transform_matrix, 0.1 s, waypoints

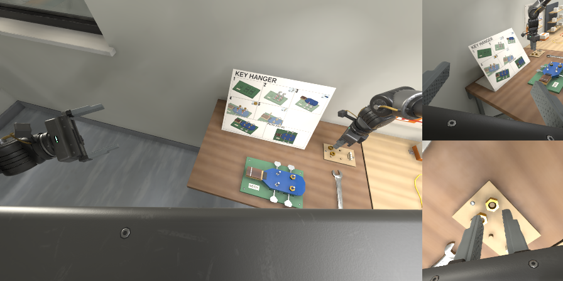R 495 -583 62, 0 0 -100, 69 -72 0, 27. L 379 295 356, 47 -88 -7, -83 -41 -39, 110. Base. Camera 116 1 744, 50 0 -87, 1 -100 0
right matrix: 0.719 0.695 0.003 0.495 0.695 -0.719 -0.003 -0.583 0.000 0.004 -1.000 0.062; gripper: 0.027
left matrix: -0.316 -0.826 0.467 0.379 -0.240 -0.407 -0.881 0.295 0.918 -0.391 -0.070 0.356; gripper: 0.110
base: 0.000 0.000 0.000

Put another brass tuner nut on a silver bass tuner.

right matrix: 0.724 0.690 -0.001 0.501 0.690 -0.724 0.000 -0.579 0.000 0.000 -1.000 0.026
left matrix: -0.316 -0.826 0.467 0.380 -0.240 -0.407 -0.881 0.295 0.918 -0.390 -0.070 0.356
